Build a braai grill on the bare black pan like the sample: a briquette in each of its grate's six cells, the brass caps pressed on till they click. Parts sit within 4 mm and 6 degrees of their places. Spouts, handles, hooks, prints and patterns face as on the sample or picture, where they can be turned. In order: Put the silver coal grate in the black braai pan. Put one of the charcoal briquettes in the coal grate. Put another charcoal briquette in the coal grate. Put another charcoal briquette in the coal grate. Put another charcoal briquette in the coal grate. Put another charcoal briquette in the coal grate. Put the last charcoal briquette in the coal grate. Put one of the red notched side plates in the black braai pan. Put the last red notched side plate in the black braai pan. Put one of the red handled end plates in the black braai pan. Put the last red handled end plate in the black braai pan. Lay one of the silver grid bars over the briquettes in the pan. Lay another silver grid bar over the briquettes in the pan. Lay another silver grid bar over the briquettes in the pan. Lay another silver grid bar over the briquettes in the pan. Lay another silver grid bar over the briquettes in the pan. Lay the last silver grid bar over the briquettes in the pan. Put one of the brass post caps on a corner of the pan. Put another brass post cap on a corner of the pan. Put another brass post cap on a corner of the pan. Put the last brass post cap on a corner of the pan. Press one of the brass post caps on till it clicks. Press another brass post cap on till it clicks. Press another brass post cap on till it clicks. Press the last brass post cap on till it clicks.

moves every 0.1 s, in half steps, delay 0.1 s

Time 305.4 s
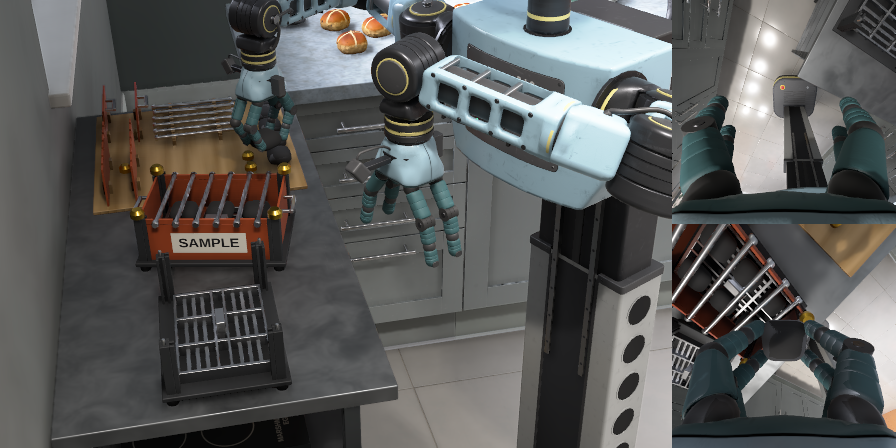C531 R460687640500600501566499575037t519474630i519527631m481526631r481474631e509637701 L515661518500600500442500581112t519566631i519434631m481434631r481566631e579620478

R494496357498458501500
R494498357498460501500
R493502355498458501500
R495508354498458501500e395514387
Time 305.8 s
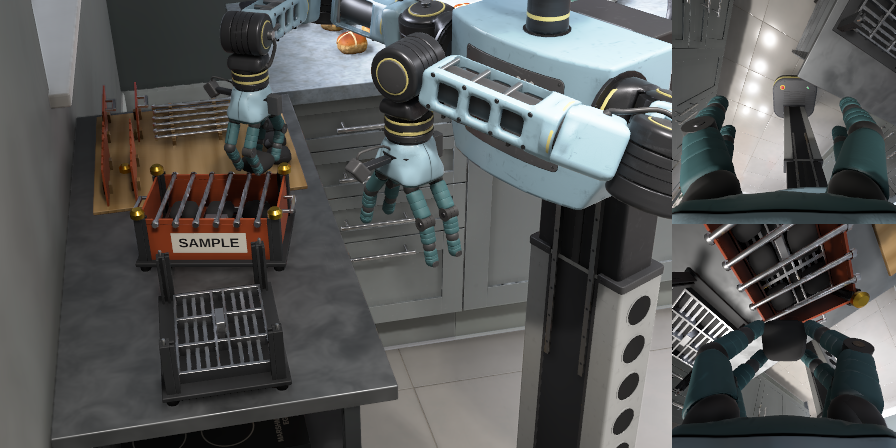C531 R458686614500600501543499590037t519474630i519527631m481526631r481474631e483640685 L515661518500600500442500581112t519566631i519434631m481434631r481566631e579620478

R494518357498458501500e409512383
R495528359498458501500e423512380
R495540363498458501500
R495552368498456501500
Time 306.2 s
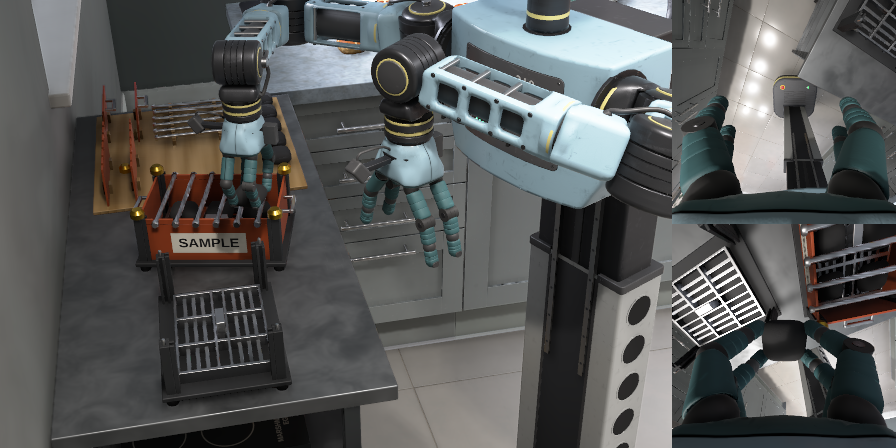C531 R456689593500600501523499597037t519474630i519527631m481526631r481474631e472642670 L515661518500600500442500581112t519566631i519434631m481434631r481566631e579619478

R493564373498458501500
R494574378498458501500
R495578388498460501500
R497576398496462502500
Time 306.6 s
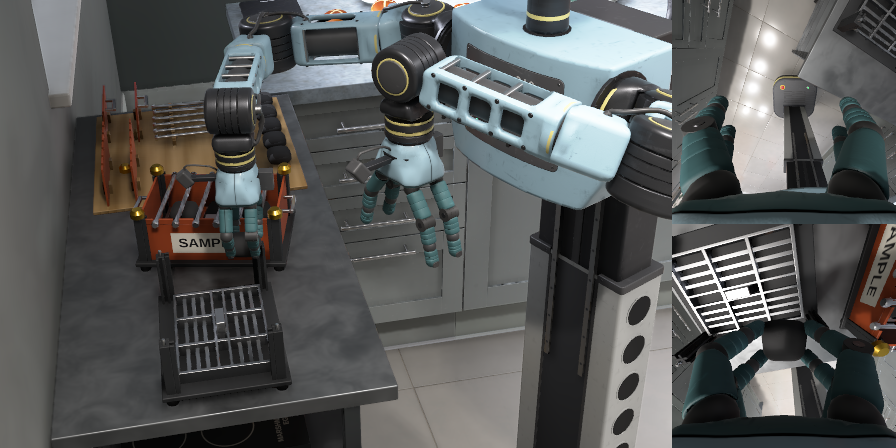C531 R455700572501600501499499600037t519474630i519527631m481526631r481474631e465646650 L515661518500600500442500581112t519566631i519434631m481434631r481566631e579620478

R497568419497470504500
R498556447497480504500
R500542473
hold
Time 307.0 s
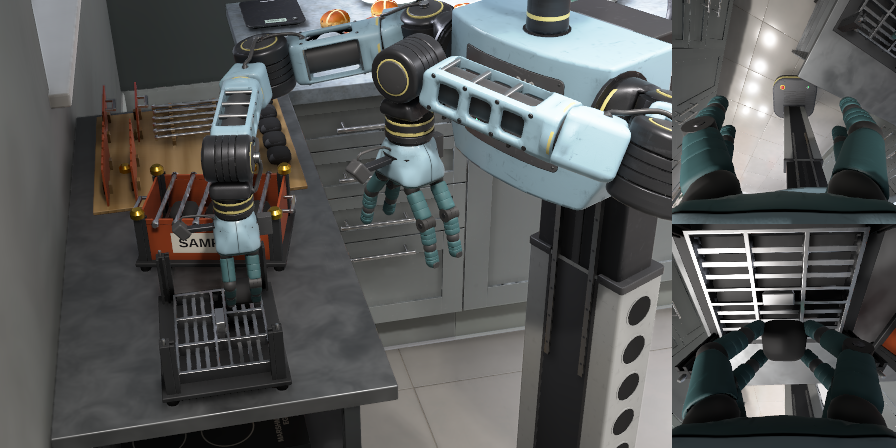C531 R454711559500600501483499599037t519474630i519527631m481526631r481474631e464651636 L515661518500600500442500581112t519566631i519434631m481434631r481566631e579620478

hold
Rt499509498i501484495m501485496r501515496
Ri501484495m501485496r501515496
Ri501484495m501485496r501515496
R502502499m501485496r501515496
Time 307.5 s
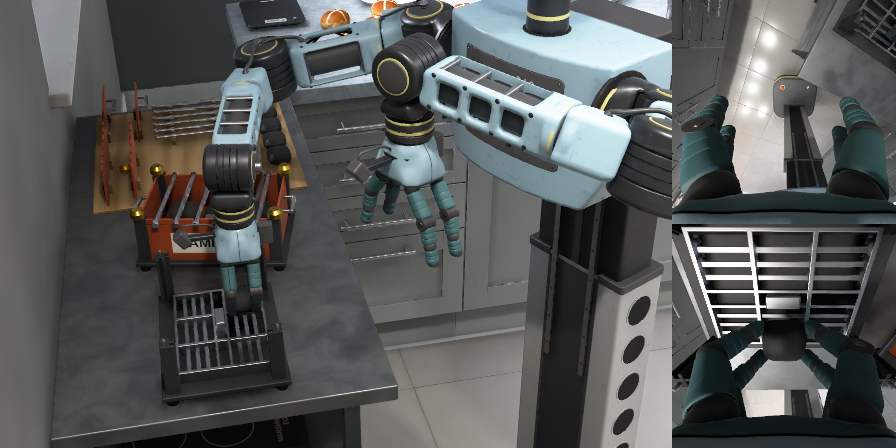C531 R454713558500600500482500598037t519474631i519527631m481527631r481474631e464652634 L515661518500600500442500581112t519566631i519434631m481434631r481566631e579620478

R503512501500498500500
R504524503
R504532503
R504536503500498500500
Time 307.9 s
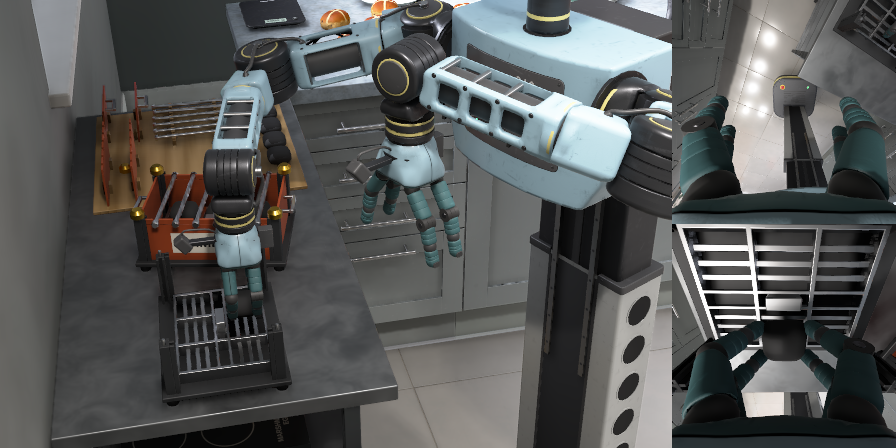C531 R454716558500600500481500598037t518474631i519527631m481527631r481474631e464654634 L515661518500600500442500581112t519566631i519434631m481434631r481566631e579620478

R503534501
R503530501
R503518501
hold
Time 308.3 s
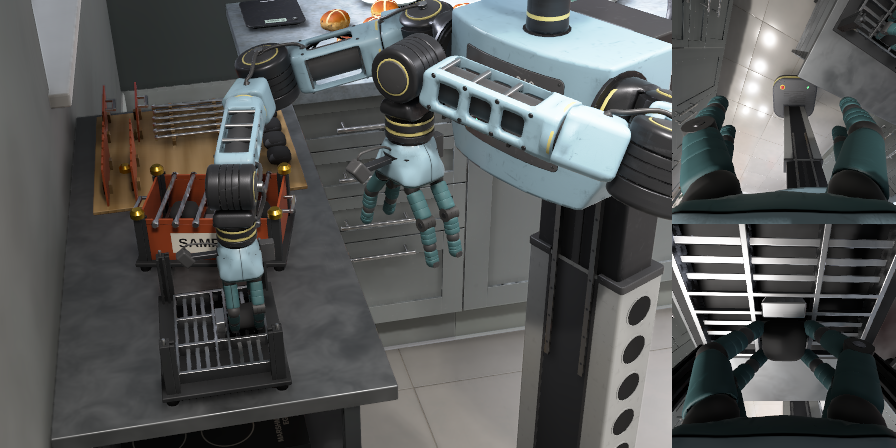C531 R455721558500600500480500598037t518474631i519527631m481527631r481474631e465656634 L515661518500600500442500581112t519566631i519434631m481434631r481566631e579620478

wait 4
R502500504
hold
hold
hold
Rt500507499i501488497m501488497r501512497
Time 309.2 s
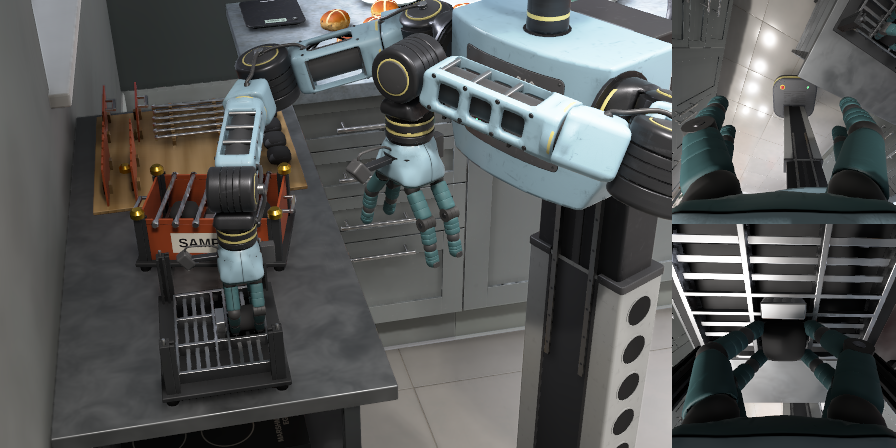C531 R455722559500600500481500598039t519473631i519528631m481527631r481473631e465656634 L515661518500600500442500581112t519566631i519434631m481434631r481566631e579620478

Rt500502499i500496499m500496499r500504499
Rt500499500i500501500m500501500r500499500
Rt500497500i500503500m500503500r500497500
Rt500495500i500505500m500505500r500495500
Rt500494500i500506500m500507500r500493500
Ri500504500
Rm500503500r500497500
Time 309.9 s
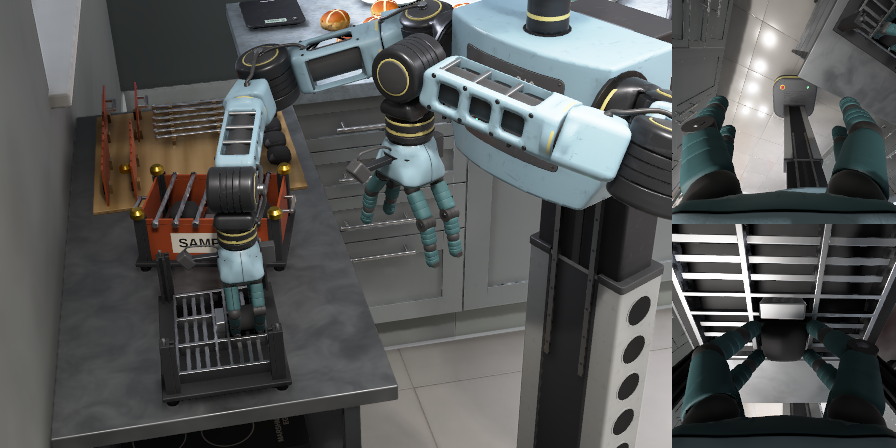C531 R455722559500600500481500598049t519467631i519533631m481532631r481468631e465656634 L515661518500600500442500581112t519566631i519434631m481434631r481566631e579620478

R503496501
R503478501
R501454502
R501424511
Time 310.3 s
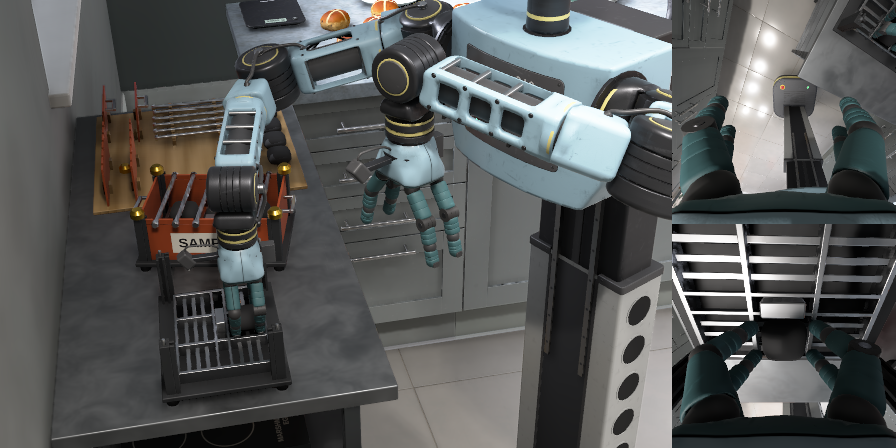C531 R455721559500600500481500598051t519466631i519534631m481534631r481466631e465656634 L515661518500600500442500581112t519566631i519434631m481434631r481566631e579620478

R503404523
R504400552
R504410583
R505426610
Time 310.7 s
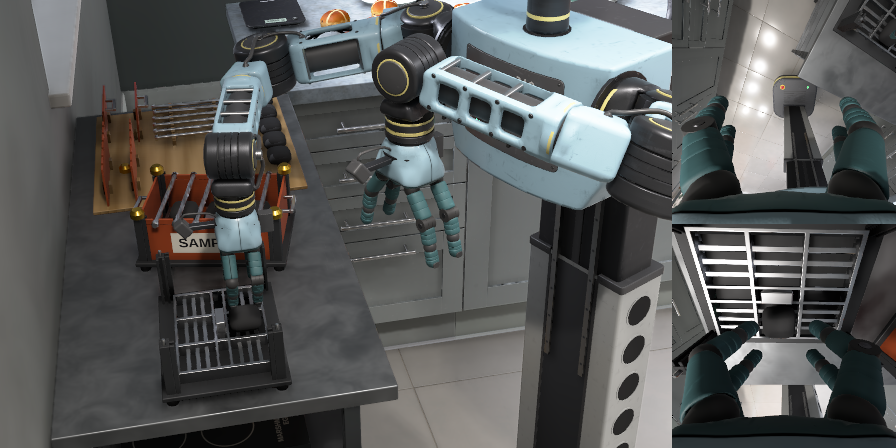C531 R455707562500600500480500598052t519466631i519534631m481534631r481466631e464650638 L515661518500600500442500581112t519566631i519434631m481434631r481566631e579620478

R506442630
R506454639
R508464642
R508472644
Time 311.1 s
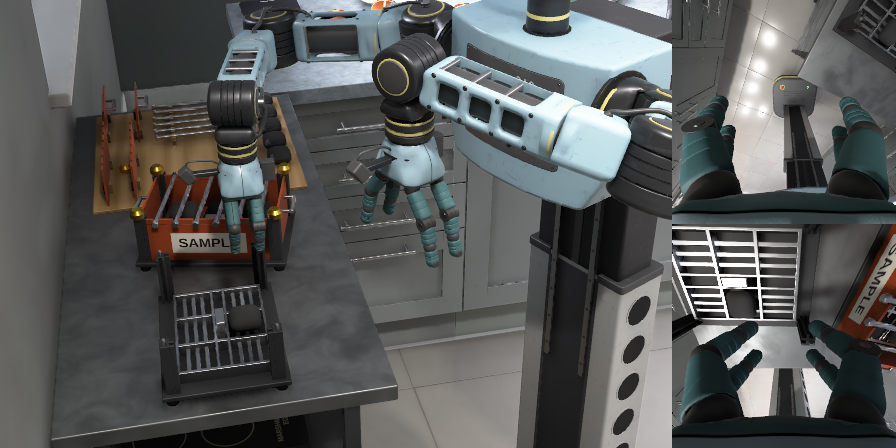C531 R455696581499600499480501598052t519466631i519534631m481534631r481466631e467646658 L515661518500600500442500581112t519566631i519434631m481434631r481566631e579620478

R509478646
R509484646
R509488648
R509492648
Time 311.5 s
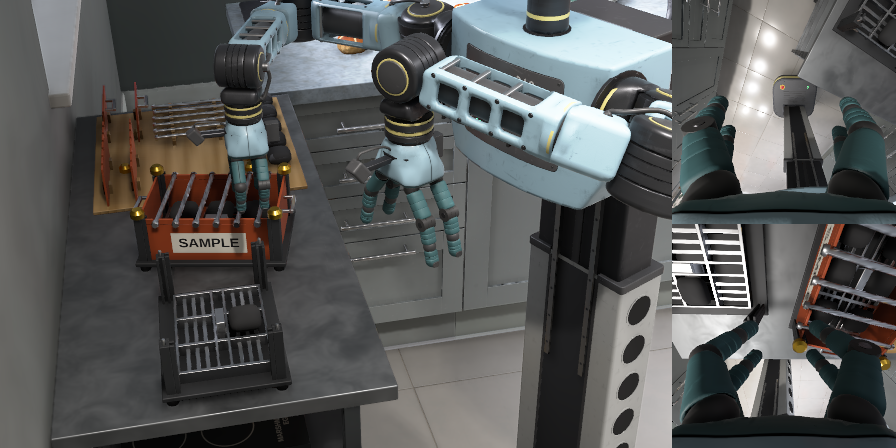C531 R456692608499600499480501598052t519466631i519534631m481534631r481466631e482641684 L515661518500600500442500581112t519566631i519434631m481434631r481566631e579620478

R509496648
R510498647e618484577
R509500648
R509500646502498499500
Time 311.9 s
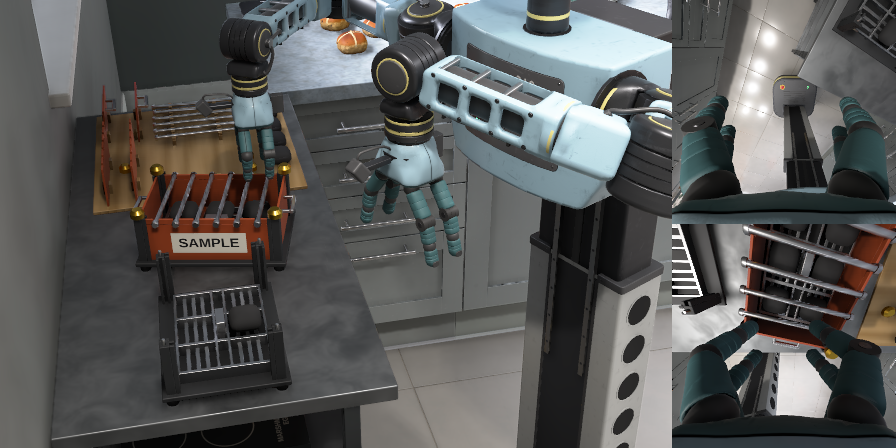C531 R457692632500600499480501598052t519466631i519534631m481534631r481466631e502638698 L515661518500600500442500581112t519566631i519434631m481434631r481566631e579620478

R509502646
R509508646e603492526
R509514646e594494517
R508526644e584494511
